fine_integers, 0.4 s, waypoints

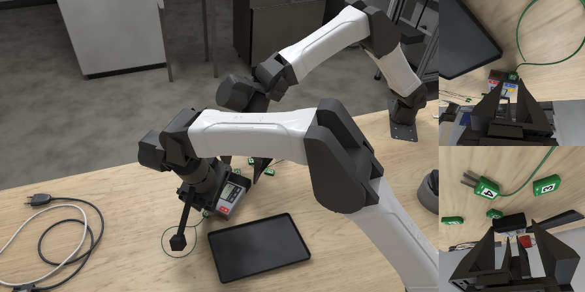R 456 73 29, 12 64 -76, -98 21 3, 75. L 503 203 33, -8 -42 -90, 99 -16 -1, 29. Camera 321 612 627, 24 -70 -67, -95 -30 -3
45640,7275,2865,-15902,19797,6149,7462,50292,20264,3283,21508,18331,-4950,2879

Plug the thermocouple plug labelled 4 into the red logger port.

43044,1563,5195,-15685,19622,6165,7457,48864,12894,6163,20029,19231,-3817,2879
